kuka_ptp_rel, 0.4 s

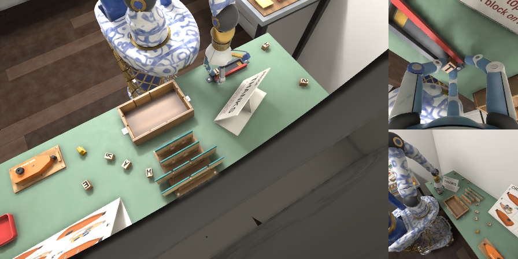R joints -55 20 -36 137 22 31 81, 333 112 33, -5 -3 -100, 19 -98 2, 29, tips 0 -23 147, 30 17 147, -8 5 147. Torso joints 467. Camera 737 -255 736, -34 21 -91, 59 81 -3

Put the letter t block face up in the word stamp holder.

PTP_REL {A1 0.32, A2 0.10, A3 0.12, A4 0.15, A5 0.20, A6 -0.24, A7 -0.41}
GRIP(13.6)
